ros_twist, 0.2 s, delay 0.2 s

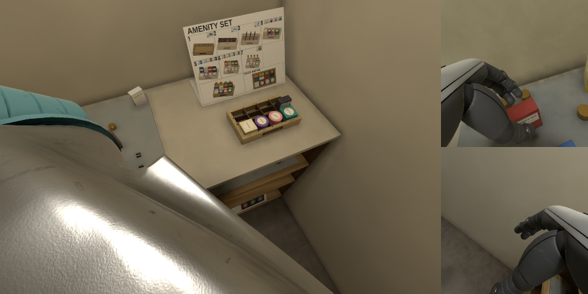R 138 -320 732, 0 0 -100, 88 -48 0, 96, tips 15 -12 123, 21 106 124, 4 106 125. L -88 646 965, 12 39 -91, 96 -29 1, 43, tips 15 -18 124, 24 -76 125, 6 -76 125. Base. Head 40 58. Camera 86 44 1470, 40 34 -85, 65 -76 0

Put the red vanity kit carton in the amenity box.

right_twist: {linear: {x: 0.000, y: 0.000, z: 0.000}, angular: {x: 0.00, y: 0.00, z: 0.00}}
right_gripper: {position: 0.096}
right_thumb: {thumb_x: 0.000, thumb_y: 0.000, thumb_z: 0.000}
right_index: {index_x: 0.000, index_y: 0.000, index_z: 0.000}
right_middle: {middle_x: 0.000, middle_y: 0.000, middle_z: 0.000}
left_twist: {linear: {x: -0.004, y: 0.002, z: -0.004}, angular: {x: 0.00, y: 0.00, z: 0.00}}
left_gripper: {position: 0.043}
left_thumb: {thumb_x: 0.000, thumb_y: 0.000, thumb_z: 0.000}
left_index: {index_x: 0.000, index_y: 0.000, index_z: 0.000}
left_middle: {middle_x: 0.000, middle_y: 0.000, middle_z: 0.000}
cmd_vel: {linear: {x: 0.000, y: 0.000}, angular: {z: 0.00}}
head: {pan: 0.00, tilt: 0.00}
